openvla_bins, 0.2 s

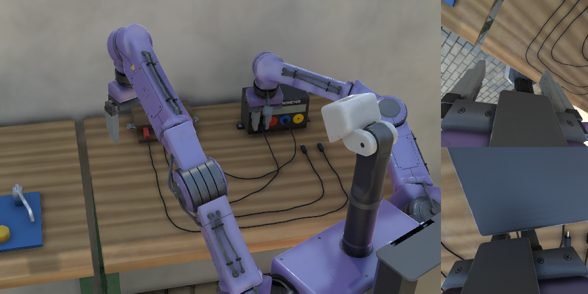R 114 -66 2094, -6 69 72, 97 -12 20, 22. L -194 -44 1652, -3 81 59, 80 -34 50, 94. Base. Camera 1227, 3 -81 -59

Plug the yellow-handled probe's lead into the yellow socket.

140 124 116 128 128 128 59 128 128 128 128 128 128 255 128 128 128
